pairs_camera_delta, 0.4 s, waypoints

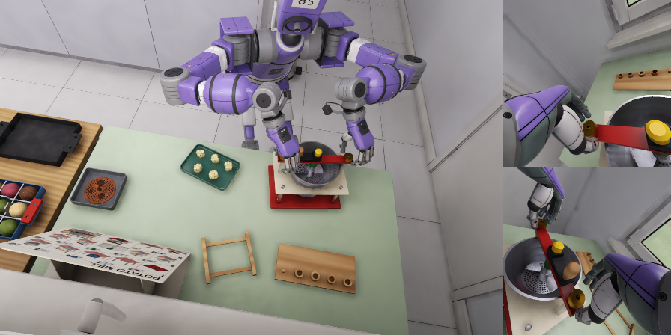R 103 -25 981, -7 53 85, 59 70 -39, 46, tips 14 16 124, 21 76 125, 4 77 125, -13 77 122. L 315 -37 1004, -8 54 84, -58 -71 40, 39, tips 16 -21 124, 21 -74 125, 4 -75 125, -13 -74 122. Base. Camera 1034, 7 -53 -85

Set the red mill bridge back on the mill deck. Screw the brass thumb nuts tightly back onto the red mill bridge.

R: position x=+6 y=-15 z=+10 grip=-31 thumb thumb_x=+1 thumb_y=+16 thumb_z=+0 index index_x=+0 index_y=-16 index_z=+0 middle middle_x=+0 middle_y=-16 middle_z=+0 ring ring_x=+0 ring_y=-15 ring_z=+0 | L: position x=+0 y=-1 z=+1 rotation rx=+0.4 ry=+0.0 rz=+0.2 grip=-17 thumb thumb_x=-1 thumb_y=-9 thumb_z=+0 index index_x=+0 index_y=+10 index_z=+0 middle middle_x=+0 middle_y=+11 middle_z=+0 ring ring_x=+0 ring_y=+9 ring_z=+0 | base forward=+0 left=+0 turn_left=+0.0
